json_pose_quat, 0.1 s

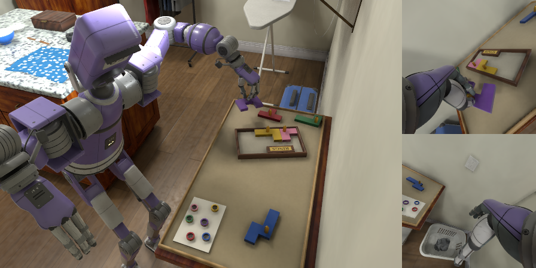R 378 -339 298, 0 0 -100, 100 0 0, 96, tips 15 -12 123, 21 106 124, 4 106 125, -13 107 122. L 323 508 114, -1 1 -100, -99 -12 1, 4, tips 16 -36 124, 24 -54 126, 6 -56 125, -10 -43 56. Base. Camera 818 -436 854, -47 58 -67, 81 59 -5
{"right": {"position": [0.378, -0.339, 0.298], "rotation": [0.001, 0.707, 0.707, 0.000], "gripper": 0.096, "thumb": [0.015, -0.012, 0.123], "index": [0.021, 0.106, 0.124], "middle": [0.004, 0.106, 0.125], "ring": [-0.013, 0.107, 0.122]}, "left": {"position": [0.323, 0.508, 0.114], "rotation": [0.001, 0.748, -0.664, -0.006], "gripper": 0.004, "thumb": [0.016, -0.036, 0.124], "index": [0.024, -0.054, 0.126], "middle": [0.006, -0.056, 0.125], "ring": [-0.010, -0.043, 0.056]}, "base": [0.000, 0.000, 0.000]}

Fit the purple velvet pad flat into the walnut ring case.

{"left": {"position": [0.341, 0.481, 0.114], "rotation": [0.005, 0.825, -0.565, -0.002], "gripper": 0.000, "thumb": [0.016, -0.045, 0.121], "index": [0.023, -0.050, 0.124], "middle": [0.005, -0.051, 0.123], "ring": [-0.010, -0.042, 0.057]}}
